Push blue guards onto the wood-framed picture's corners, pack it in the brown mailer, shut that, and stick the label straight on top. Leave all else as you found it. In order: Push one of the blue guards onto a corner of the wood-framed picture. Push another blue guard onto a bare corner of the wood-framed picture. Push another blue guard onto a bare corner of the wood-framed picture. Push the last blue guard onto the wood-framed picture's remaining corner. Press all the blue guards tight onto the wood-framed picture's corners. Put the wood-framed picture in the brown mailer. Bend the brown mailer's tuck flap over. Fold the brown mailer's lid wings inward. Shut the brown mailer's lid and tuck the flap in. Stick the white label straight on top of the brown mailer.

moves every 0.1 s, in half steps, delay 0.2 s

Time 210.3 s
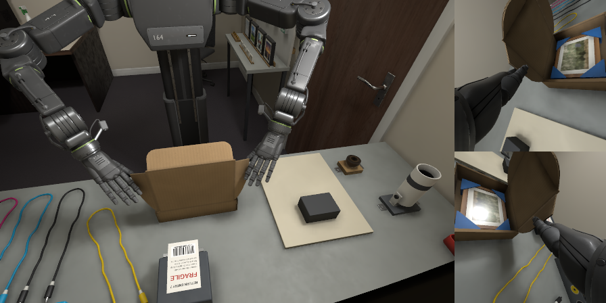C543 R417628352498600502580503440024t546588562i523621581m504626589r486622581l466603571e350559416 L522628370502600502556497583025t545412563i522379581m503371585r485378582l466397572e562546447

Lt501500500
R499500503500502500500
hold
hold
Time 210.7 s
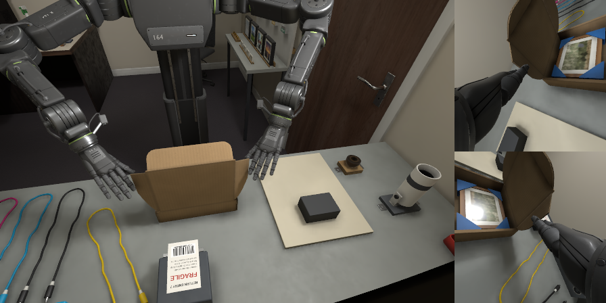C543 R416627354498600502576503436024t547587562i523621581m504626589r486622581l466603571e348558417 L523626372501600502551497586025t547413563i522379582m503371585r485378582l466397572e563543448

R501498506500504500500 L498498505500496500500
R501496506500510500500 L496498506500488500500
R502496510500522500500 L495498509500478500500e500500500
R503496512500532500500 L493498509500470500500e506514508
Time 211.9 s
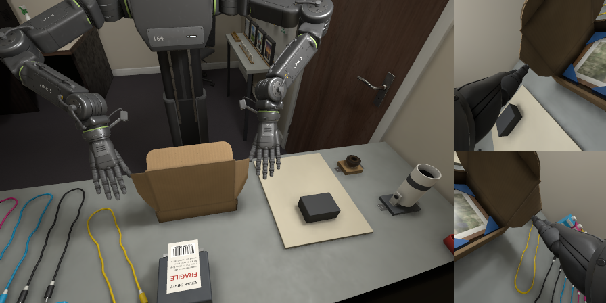C543 R418626358499600503535504406024t547587562i523621581m504626589r486622581l466603571e348562418 L520626375500600504503496600025t547413563i522379582m503371585r485378582l466397572e564548451

R506496515498546501500 L491496510500456500500
R506496513500544500500 L492496508500458500500
R509496500500536500500e527508482 L492498497500464500500
R512498488500528500500 L493498483499472498500
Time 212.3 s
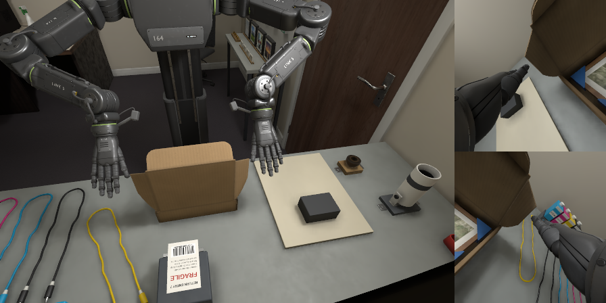C543 R419625360500600503508503400024t547587562i523621581m504626589r486622581l466603571e350565417 L519625376498600503476497597025t547413563i522379582m503371585r485378582l466397572e563551449

R520498476 L489498470
R523500473 L484498468
R528498488 L477498482503500501500e477498473
R526498509502498499500 L472498501e486494482
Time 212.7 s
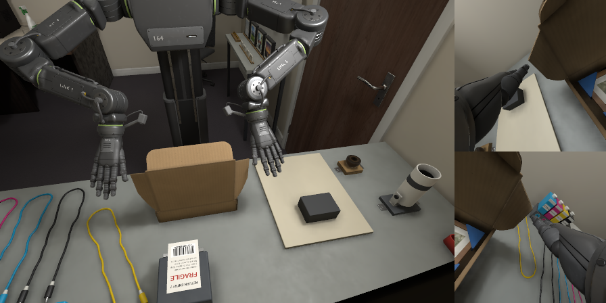C543 R422625357500600503495503400024t547587562i523621581m504626589r486622581l466603571e356566414 L517625372499600503464497593025t547413563i522379582m503371585r485378582l466397572e559553444

R525496528504496500500 L469496518503502501500
R526496535504494500500 L465496526503506501500
R527496532504488500500t501499500 L464496522504512500500
R528496525504480500500t502499500 L465496515505520502500t504501500
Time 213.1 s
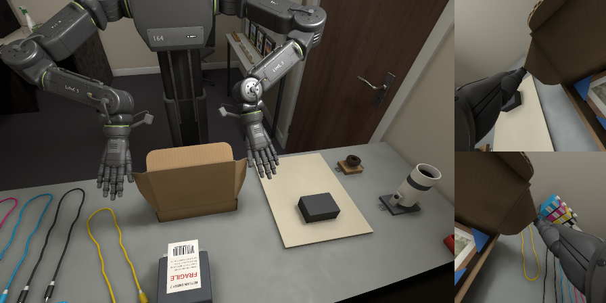C543 R426625360500600505497505400023t544588563i523621581m504626589r486622581l466603571e358566413 L512625373498600504465495594025t544412563i522379582m503371585r485378582l466397572e557552442

R521498513504470500500t504498500 L476496506504530500500
R512498503504462500500t508498500 L488496498503538501500
R506498498503464501500t509497500 L498498496502536499500t502501500
R504498498501470502500 L501498497500530500500
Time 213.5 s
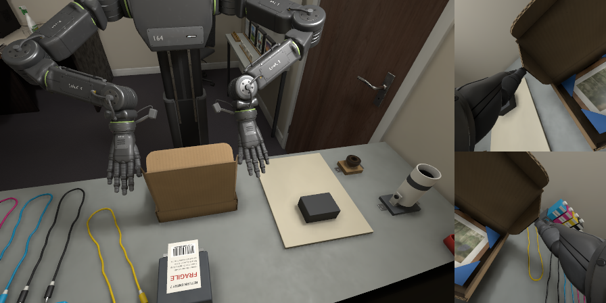C543 R429625362500600507511507401023t542589563i523621581m504626589r486622581l466603571e358566413 L508624375498600507480492598024t544412563i522379582m503371585r485378582l466397572e557551442

R500498500500482500500 L498498501500518500500t504501499
Rt507498500
Lt508503499
Rt507498499m500499500 Lt509503499
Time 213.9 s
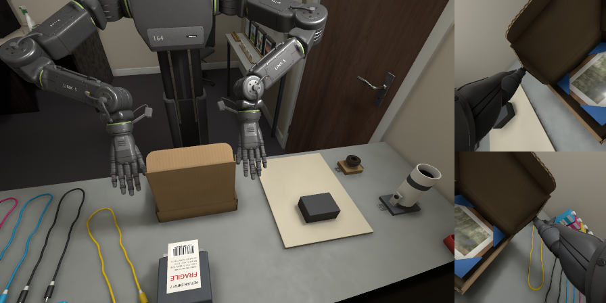C543 R429624362499600508524508403023t544588563i523621581m504626589r486622581l466603571e356565413 L508624374499600508492492599024t541411563i522379582m503371585r485378582l466397572e558551443

Rt508497499 Lt510504499
hold
Rt508497499m500505494
Lt509503500
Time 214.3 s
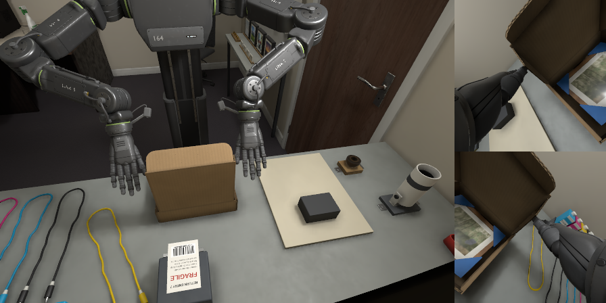C543 R429625362499600508524508403022t546587563i523621581m504623592r486622581l466603571e356565413 L508624374499600508492492599025t544413562i522379582m503371585r485378582l466397572e558551443

Rt506498499m500505494
Lt508503500
Lt506502499
R503498501t508498499 L498498501500504500500t507502499
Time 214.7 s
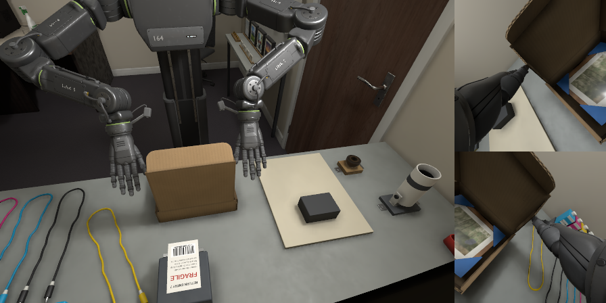C543 R429625362499600508524508403024t546587563i523621581m504626589r486622581l466603571e356565413 L508624374499600508492492599026t546413563i522379582m503371585r485378582l466397572e558551443

R502498499500494500500 L499498498500508500500t506502499
R502496495501486502500t506499498 L502496495499514498500t506502499
R499496487501474502500 L504496489499524498500t507502499
R498494481499464503500e499482494 L508496483501534497500t508503499
R497494477501458502500t506498499e500478491 L509494481502542499500t507502499
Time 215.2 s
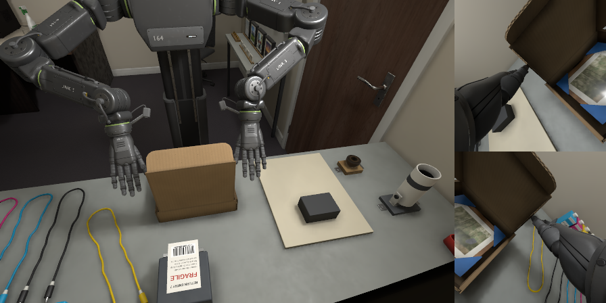C543 R429624360498600508530509405024t547587562i523621581m504626589r486622581l466603571e356564413 L509624373500600508499492600026t545413563i522379582m503371585r485378582l466397572e558550443

R498494475500454500500 L510494478502546499500t507502499e493478488
R497494473500454500500t505498499 L511494476500548500500t508503499
R497492473500454500500 L510492474499548498500t507502499
R495492474501452502500 L511492476499548498500
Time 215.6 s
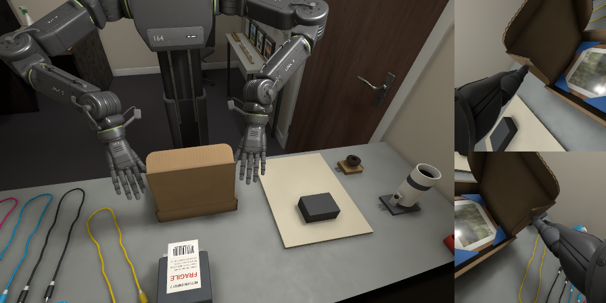C543 R429624356495600508554509416024t548587563i523621581m504626589r486622581l466603571e356561412 L511624369502600510524490597026t547413563i522379582m503371585r485378582l466397572e558547442

R496492476501452502500 L509492476502548499500t507502498
R496494476501452502500t504499499 L511494476502548499500
R498494475501454502500t503500499 L511494476502548499500t504501498
R497494473501454502500t502500499 L512494477500548500500
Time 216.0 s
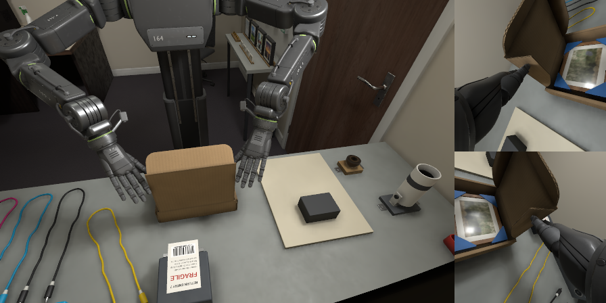C543 R428623351492599507575511434025t549586563i523621581m504626589r486622581l466603571e358559410 L513623364506599509550489586027t550414563i522379582m503371585r485378582l466397572e556547440

R499494477498454501500 L511494480499546498500t501500499
R496498486493458503500 L509498490494540496500t499499499i500502502
R494504501485466505500 L505504502487532490500t498499499
R492512521473478508500t502500499 L502510521477522486500t497498499i501501501
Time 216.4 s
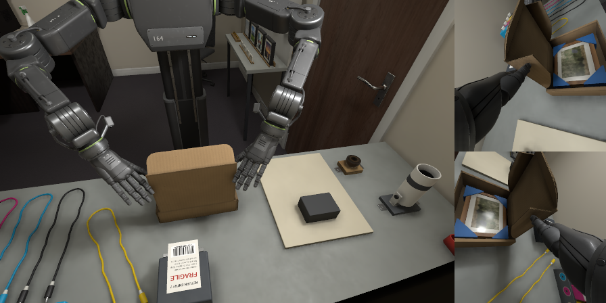C543 R427623346490599504589511457025t550586562i521620582m504626589r486622581l466603571e362560408 L515623360509599507572489569027t552415562i522380582m503371585r485378582l466397572e553551438

R492520536464486507500i502501499 L498520536468512481500t496498499i501499498
R492526547457492508500t500500499 L495526544461506480500t494497500i501498497e531484530
R494528546455494507500t498501500i502500500 L492528547459504481500
R495530544453496507500t497501500i503500500 L491528543458506483500t495498500i500499499
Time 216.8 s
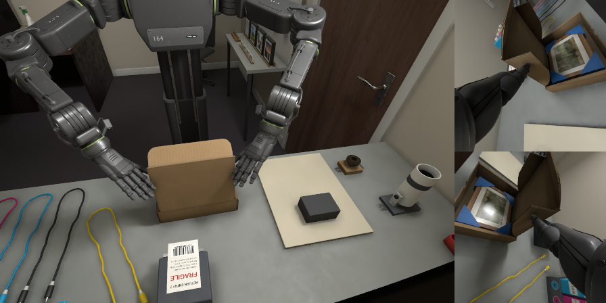C543 R425625349487598484593507464026t551586562i521621580m504626589r486622581l466603571e356561412 L516626364519598489577493563026t549414561i522381582m503371585r485378582l466397572e558550443

R497532543452496506500t497501500i503499501 L491530543458504483500t498500500
R496530541453496503500t497501500i504500500 L491528539456504484500t499500500
R498528540452496501500i504499501 L492528536456502484500t498500500
R496528537452496501500i504499500m500499500 L495528533454502485500t501500500i502500501
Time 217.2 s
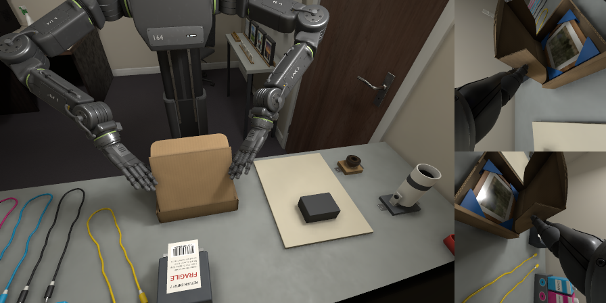C543 R424630355485589457594499465025t548587562i521621581m504626589r486622581l466603571e349566419 L515630370527589464579501562025t546413562i521379581m503371585r485378582l466397572e563556452

R497530534452496499500 L496530530454502485500t500501500
R496532530452496499500 L497532528452504486500t499500500
R497532528454496498500t498501499i504499500m500505494 L499532527455504487500i502500500
R498528525461496500500e501562558 L501530523462502488500t500499499i502501501
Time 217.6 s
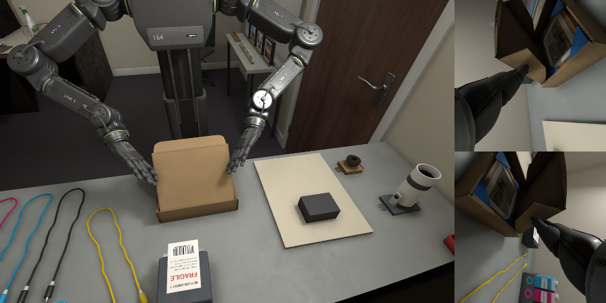C543 R423635360487574434594489469022t548587562i522619582m504623592r486622581l466603571e346578430 L514634375532574442580511558027t547414563i522379581m503371585r485378582l466397572e564572464

R498522520470498500500t498501499i504500500m500505494e504546544 L504524518472500490500i503500500
R497514512481498502500t496502499i504501499e504528524 Lt496498499
R499506507 L504506505492498497500t499499499
Ri503501500 Lt498499499i502501501
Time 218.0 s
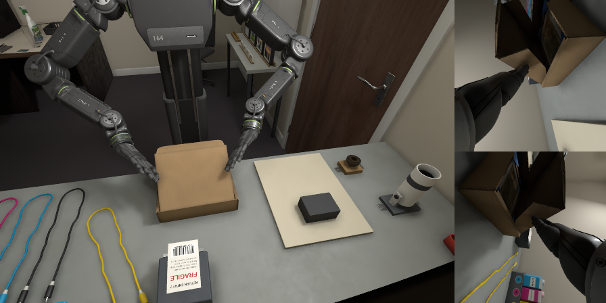C543 R423638362489561421595482474023t547587562i523618583m504626589r486622581l466603571e346586438 L514638377535561429582517554027t547413563i523379581m503371585r485378582l466397572e562582472

Rt498501500 Li501501500
Rt497501500
Rt497501500i503501499 Lt499499499i500500499
Ri503501498 Li500501500
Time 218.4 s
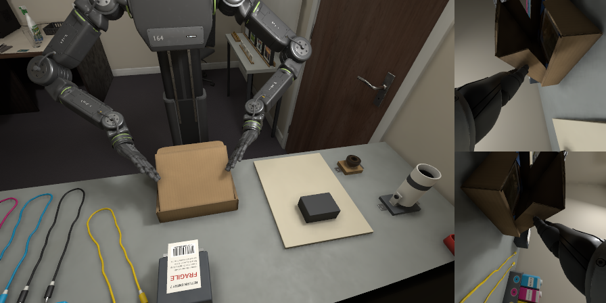C543 R423639363490559420595482474022t544588562i523620582m504626589r486622581l466603571e346587439 L514638377535560428582517555025t546413562i524380582m503371585r485378582l466397572e561582473

Ri503502498 L501498502i500500499
L512496502t499499499
Rt503499501i503501499 L525492502i500498498
Rt505498501 L537488499507496506500t497498500i499499500
L540482496515490515500t500500501
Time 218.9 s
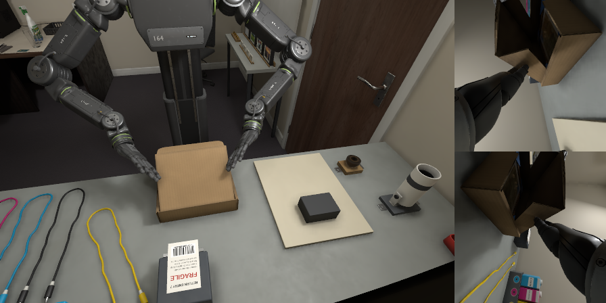C543 R423639362489560420595482474022t541589562i523622580m504626589r486622581l466603571e346587439 L515638377535560428582517555025t546412562i523380581m503371585r485378582l466397572e562582474

Ri502498501 L529478487527484527500t501501501i499501502e520450470
Ri502498502 L514476481537478536500i500500501
Ri502499500 L496480476542474541500
Ri503501498 L483486477545472544500t501500500
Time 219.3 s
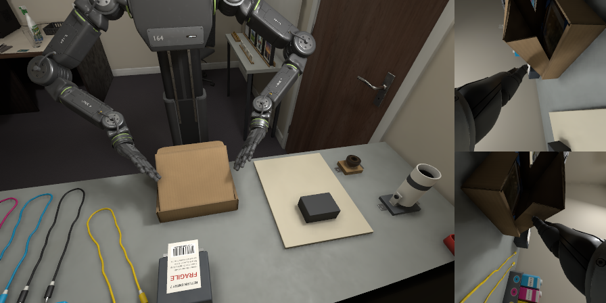C543 R423639363489559420595482474024t546587563i523620582m504626589r486622581l466603571e346587439 L521636376533570437576520561025t545412562i522380581m503371585r485378582l466397572e565574470

L462496477545472544500
Ri502500499 L442506477546474545500i500499499
Ri502500500 L429514478545474544500
L422520477545474544500
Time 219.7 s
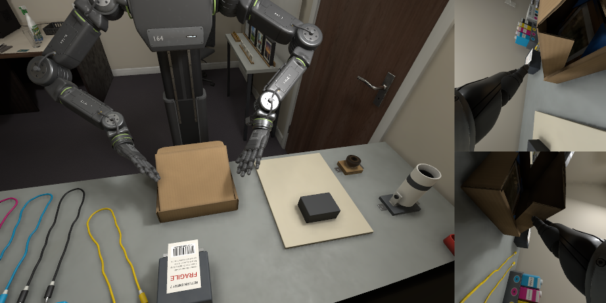C543 R423639362489560420595482474024t546587563i523620581m504626589r486622581l466603571e346587439 L517635373520591463560519578025t547413562i523379581m503371585r485378582l466397572e564568459

Ri502501499 L417522479545474544500
Ri502500500 L412526479544474542500e440500428
L406536480541476539500e431510432
L402544481535478535500e425522439
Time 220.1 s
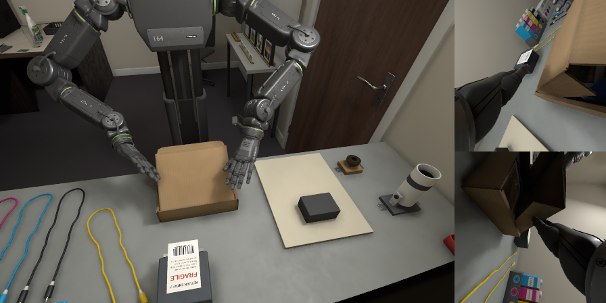C543 R423639363489560420595482474024t546587563i523620581m504626589r486622581l466603571e346587439 L503639369498600490543510590026t547413562i523378580m503371585r485378582l466397572e555568447

L410548489528482529500
L425548498520486522500t501500500
L453542507512492512500
L474536516505496507500
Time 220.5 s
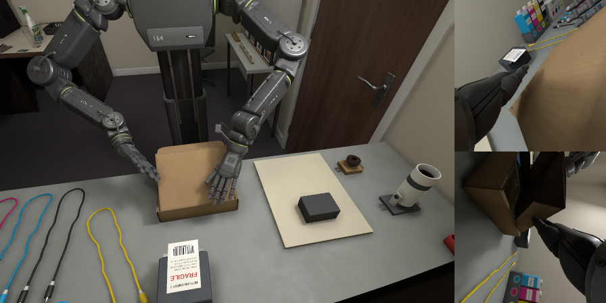C543 R423639363489560420595482474024t546587563i523620582m504626589r486622581l466603571e346587439 L486647366478597510530497595026t547413562i523378580m503371585r485378582l466397572e543572438

L490526517
Ri501500501 L496520517t499500500
hold
Ri499501500 Li500501501m500503503
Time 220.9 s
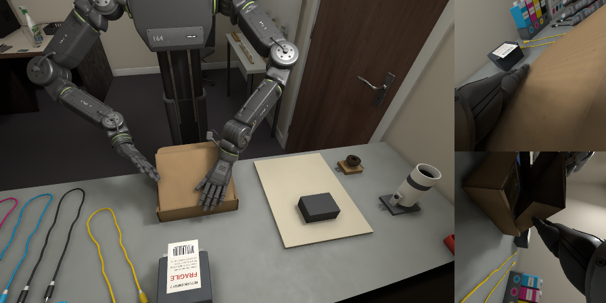C543 R423639363489559420595482474024t546587563i524620582m504626589r486622581l466603571e346587439 L481653368474596513528495596026t548413562i523378580m503371585r485378582l466397572e541576438

L501506506m501503503
Ri499500499 Lt498499501m501502502
Lm501499499
R498498501 Lt500501501i500503503l501500500
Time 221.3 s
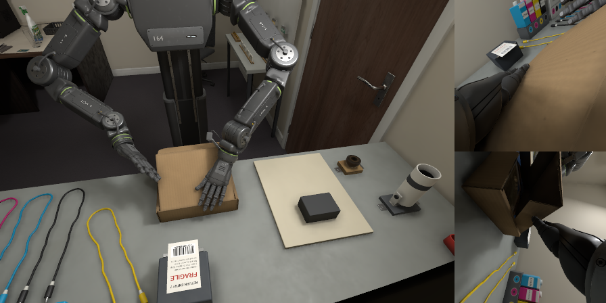C543 R423639363489559420595483474024t546587563i523621581m504626589r486622581l466603571e346587439 L481653368473596512528495596026t548413562i523377579m503372587r485378582l466397571e541576438

R490494498 Lt501501501m500500499
R478492494500502500500i500499500 L501504506t501501501i499504504m500499498
R467486499505504496500 Lt500501501m500501500
R459482511511508491500i500503496 Lt500501501
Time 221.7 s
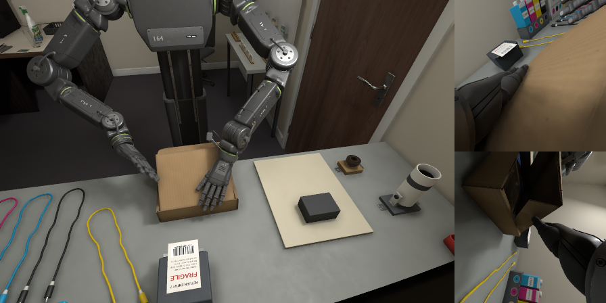C543 R422638362489559420595483474023t546587563i523618584m504626589r486622581l466603571e345586439 L481653368473596512528496596025t546412562i523378579m504371586r485378582l467397571e541577438

R463474536524516481500i500504495 Lm500501501l499500500
R473470562535524474500 Lt501501501
R482468580541528469500 Lt502501501
R489470585543530468500m500499500
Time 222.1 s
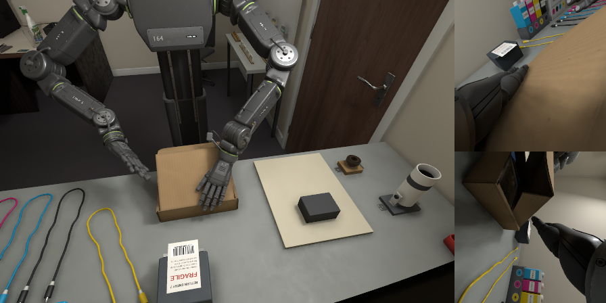C543 R415635365489567427592479467023t546587563i522618585m504626589r486622581l466603571e339580442 L481653368473595512528496596025t546413562i523378579m504372585r485378582l467397571e541577438

R506474585543528468500
R525478583539528470500 Lt500501501
R550482581536524471500m500505494 Li499503504
R572486580533522475500e525534493
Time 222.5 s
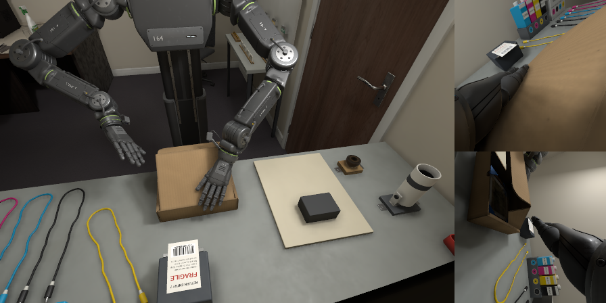C543 R414631380493585448580474445021t546587563i522618585m504624592r486622581l466603571e334575445 L481653369473596512528496596025t546413562i523378579m504372585r485378582l466397571e541577438

R589488579532520478500e540552487 Li499504505
R597490578530520478500e555568487 Lt501501501i499505506
R600490579528518479500e566578491 Lt502501501
R599492577526518480500e573580497 Li498505506
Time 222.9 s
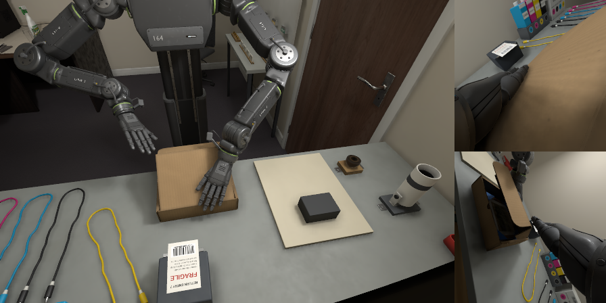C543 R427629394500594467567475430023t546587563i522618585m504626589r486622581l466603571e340583444 L481653368473596512528496596026t546413563i523378580m504372585r485378582l466397571e541576438

R591496565522514481500
R581504552516512487500 Lt501500501
R562510532509506492500
R543512518 Li498506506
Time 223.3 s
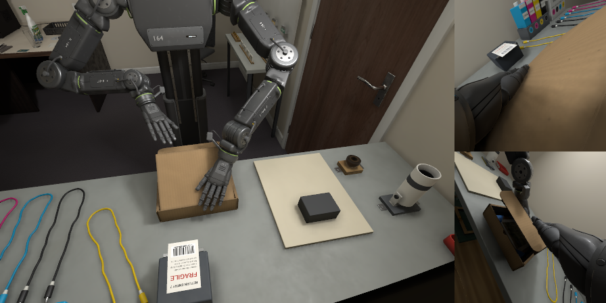C543 R443628407509598481557479420023t546587563i522618585m504626589r486622581l466603571e352596444 L481653368473596512528496596026t547413563i523379580m504372585r485378582l466397571e541577438

Lt501501500
R508504503 Lt501500500i498505505
R502500504500500500500 Li498506506
hold
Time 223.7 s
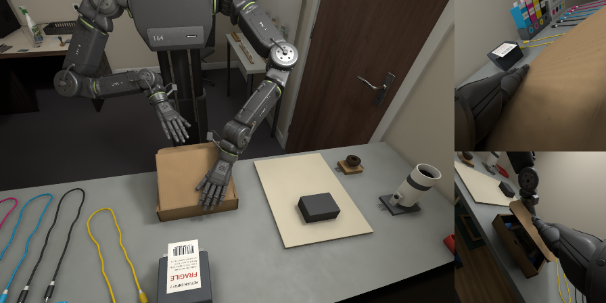C543 R450630410511598483555480419023t546587563i522618585m504626589r486622581l466603571e358600445 L481653368473596512528496596026t547413563i523379581m504372585r485378582l466397571e541577438

Lt500500501
hold
R500504500
R499510503 Lt498499500i499506507
R499522503 L501506506501500497500t497499500
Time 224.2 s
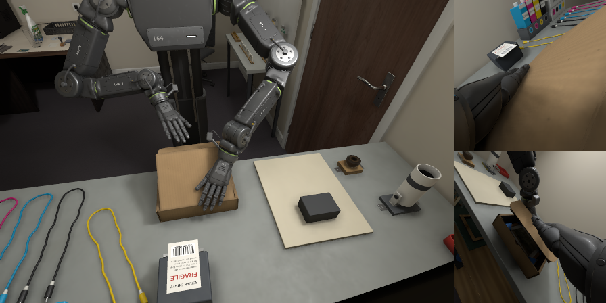C543 R451630410511598484555480419023t546587563i522618585m504626589r486622581l466603571e358600445 L481653368473596511528496596026t548413563i522379581m504372585r485378582l466397571e541577438

R500530504 L501506506499500498500t496499500
R501536502 L501508506t498500500
R501538497 L501508506497502497500t501501500i498506506
R502538495 L501510506495502498500t501500500
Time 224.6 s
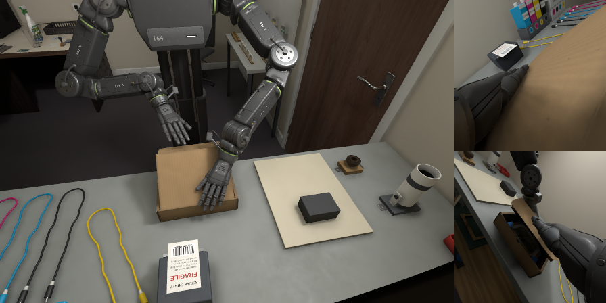C543 R450634410511598484555480419023t546587563i522618585m504626589r486622581l466603571e358601447 L481653368473596511528497596024t544412562i523379581m504372585r485378582l466397571e541577439

R501538493 L501512506492500497500
R500540491 L502512504490500498500i499507507
R502540488m499502496e507502495 L502514504488500497500t502501500
R502540488m499502496 L502516504485500496500
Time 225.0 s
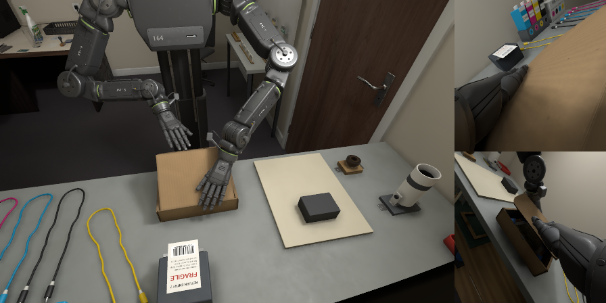C543 R451641410511598483555480419023t546587563i522618585m504627588r486622581l466603571e358602448 L481654368474596506528501596025t545412562i522379580m504372585r485378582l466397571e541579440

R503540488m499502496 L501520502482500495500
R502540490m498502496r499500500 L502522499475500493500i499507508
R501536497m498502496 L502526499471502493500t500500501
R500528504m498502495 L502528499466502493500t501501501i501508509
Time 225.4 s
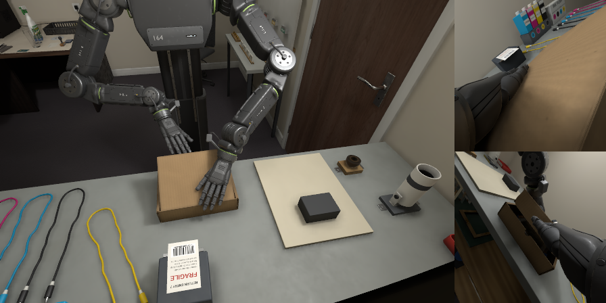C543 R451647408511598482555479419023t546587563i522618585m505628587r487622582l466603571e359603449 L481656368476597496528510596025t546412562i521379580m504372585r485378582l466397571e540584444

R500518509i500499500r497501499 L502528499469502494500i502507508
Ri500502497m498503493r497501498 L503524501478500494500
R501502502m498505492r497502497 Li503507507
Rm499506491 Lt500500501i503508508
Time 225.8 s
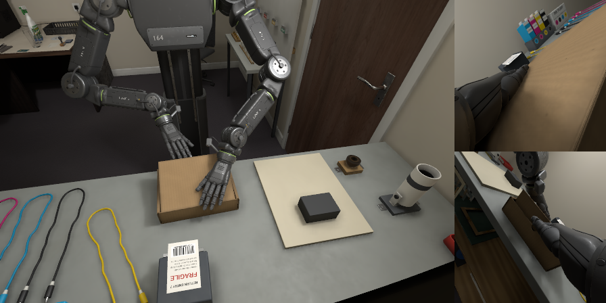C543 R451652410511598483555480419022t546587563i522617586m504626587r486619585l466603571e359603450 L481659366479595479529527592025t546413562i520379581m504372585r485378582l466397571e538594452

Rm499505495r498502496
Rm499504495r498503495 Lt500500501
Rm499503497 Lt501500500i503509508
R499494507m499503497r499504495 Lt502501500
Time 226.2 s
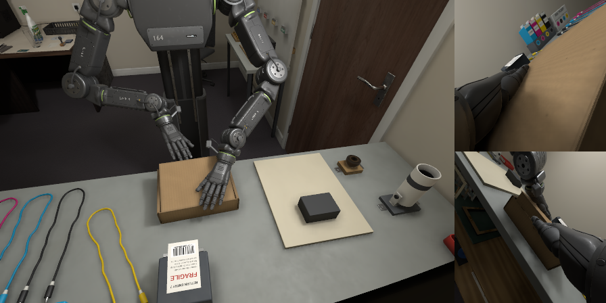C543 R451653410511598484555480419023t546587563i522618585m504627584r485620583l466603571e359604451 L481659366480595476528529591025t547413562i521379581m504372585r485378582l466397571e537595453

R497486514503500501500r499505494
R494470516509500505500m499503498 Lt501501501i503509509
R491452510516500511500m500499503r501500501 Lt500500501
R488434498522502515500m501497505r502497505 Li502510509
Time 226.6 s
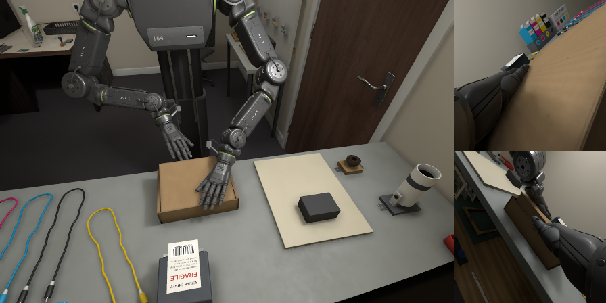C543 R450652411510598484555481418025t546587563i522618585m503630582r484624578l466603571e358603451 L482660365480595476528530591025t548413562i523379580m504372585r485378582l466397571e537595453

R490430487525500517500m501498504r501498503 Lt499500501
R495446474522500515500r501498503e516480441 Li502510510
R500472465518498512500 L501506506
R501500462509500507500 L501502506
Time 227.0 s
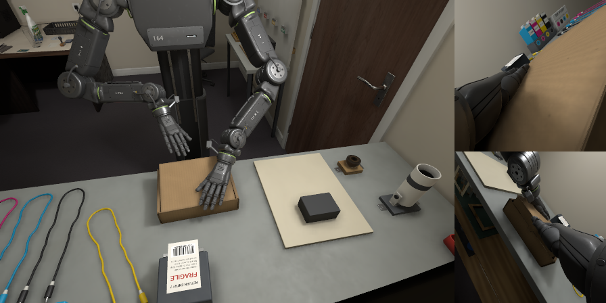C543 R448641411502600497555496417024t546587563i522618585m504629585r485622581l466603571e360600443 L481660366479595475528530591025t548413562i523379580m504372585r485378582l466397571e537595453

R504520468i500499500 L502494506t500501501
R502532484i500502497 L505482507
R500534496 L509470507t499500500
R500536504 L511464506
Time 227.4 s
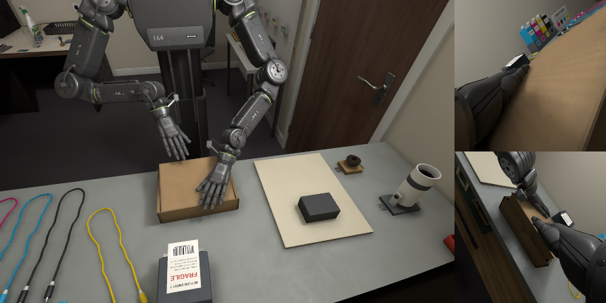C543 R449642405498600503556503417023t546587563i522617586m504629586r485622582l466603571e362600439 L482659366479595475528530591025t547413563i523380582m504372585r485378582l466397571e538595454

R499536507 L511462506i500505505
R499536507i501502497 L515460504i499495496
R498534505i501502496 L519462505i498493494e532470493
R500530504 L524464505i498492492e533468496
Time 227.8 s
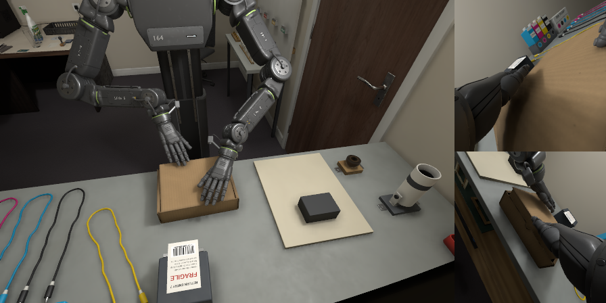C543 R448648405498600502555503417025t546587563i522619584m504629585r485622582l466603571e362601441 L483653367480595476529529591021t547413563i524389590m504372585r485378582l466397571e542591454

R499526503i501502496 L524468505e530472498
R501520502i501502496 L519476505
Ri501502495m500498503 L515484504
R501508502 L508492503
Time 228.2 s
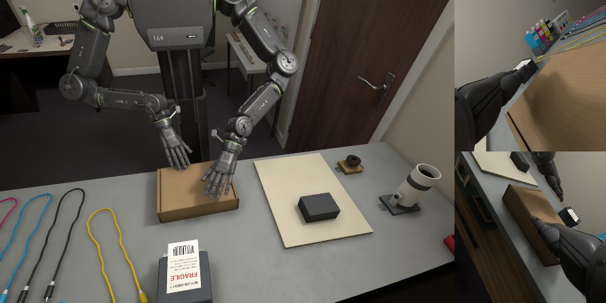C543 R448652405498600502555502417025t546587563i522619583m503630584r485622582l466603571e362602442 L487647367480595476529529591025t547413563i522380582m504372585r485378582l466397571e548587454

Ri501501497 Li500500499
Ri500500501m501496504
Ri500499503m501495505
hold
